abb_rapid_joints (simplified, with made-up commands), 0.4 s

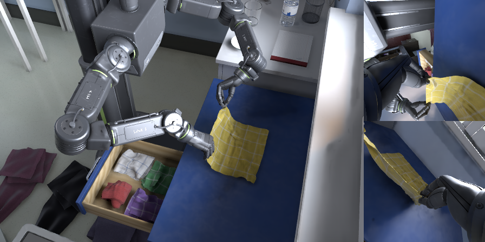R joints 44 91 -61 135 44 -44 52, 429 -304 199, 12 2 -99, 97 19 12, 0, tips 14 38 104, 20 44 106, 3 39 104, -11 39 102, -24 40 92. L joints 74 23 -86 86 -51 69 26, 433 -78 200, 8 -81 -58, 99 -2 17, 0, tips 11 -35 104, 17 -40 105, 2 -38 106, -10 -38 102, -23 -40 91. Torso joints 567. Base. Camera 606 -992 1217, -23 60 -77, 95 32 -3
T_ROB_R: MoveAbsJ [44.2,91.3,-61.1,134.8,44.2,-44.1,52.1], v10, fine, tool0;
T_ROB_R: g_MoveTo 0.0;
T_ROB_R: Set_thumb [14.0,37.6,103.8];
T_ROB_R: Set_index [19.7,44.3,106.0];
T_ROB_R: Set_middle [3.3,38.7,103.9];
T_ROB_R: Set_ring [-11.0,38.6,102.4];
T_ROB_R: Set_little [-23.6,39.6,91.9];
T_ROB_L: MoveAbsJ [73.9,22.8,-86.2,86.0,-50.6,68.7,25.8], v10, fine, tool0;
T_ROB_L: g_MoveTo 0.0;
T_ROB_L: Set_thumb [10.9,-35.1,104.5];
T_ROB_L: Set_index [17.5,-39.5,104.6];
T_ROB_L: Set_middle [2.2,-38.0,105.5];
T_ROB_L: Set_ring [-10.3,-38.3,102.1];
T_ROB_L: Set_little [-22.8,-40.0,91.3];
Set_torso [566.7];
Set_base [0.0,0.0,0.0];

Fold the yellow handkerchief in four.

T_ROB_R: MoveAbsJ [49.2,83.3,-56.6,128.0,57.3,-55.7,41.7], v80, fine, tool0;
T_ROB_R: Set_thumb [15.0,56.1,94.3];
T_ROB_R: Set_index [16.6,31.1,100.3];
T_ROB_R: Set_middle [4.1,36.1,102.6];
T_ROB_R: Set_ring [-11.0,39.4,102.4];
T_ROB_R: Set_little [-23.5,39.6,91.9];
T_ROB_L: MoveAbsJ [73.1,20.9,-83.8,76.7,-42.4,71.0,33.1], v100, fine, tool0;
T_ROB_L: Set_thumb [15.5,-56.8,94.9];
T_ROB_L: Set_index [16.4,-27.8,99.4];
T_ROB_L: Set_middle [3.8,-31.5,101.8];
T_ROB_L: Set_ring [-10.3,-39.0,102.0];
T_ROB_L: Set_little [-22.7,-40.0,91.3];
Set_base [-0.2,-0.1,0.0];
